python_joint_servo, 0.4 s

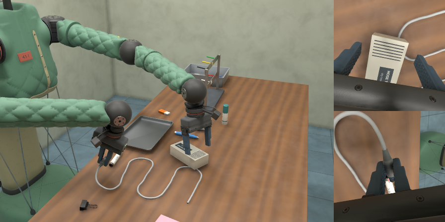R joints 91 48 -99 90 -80 98 -59, 793 -340 865, -34 -6 -94, -92 -17 34, 14. L joints 86 -4 -85 34 83 -77 13, 1068 -139 881, 15 -13 -98, -43 -90 5, 91. Torso joints 595. Camera 1409 -1085 1530, -39 80 -45, 90 44 -1
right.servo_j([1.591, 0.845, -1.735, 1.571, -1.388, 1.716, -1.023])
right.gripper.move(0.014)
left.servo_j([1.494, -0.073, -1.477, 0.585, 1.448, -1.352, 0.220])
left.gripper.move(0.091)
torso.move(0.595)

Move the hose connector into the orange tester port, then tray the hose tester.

right.gripper.move(0.000)
left.servo_j([1.450, -0.122, -1.471, 0.491, 1.420, -1.304, 0.174])
left.gripper.move(0.080)
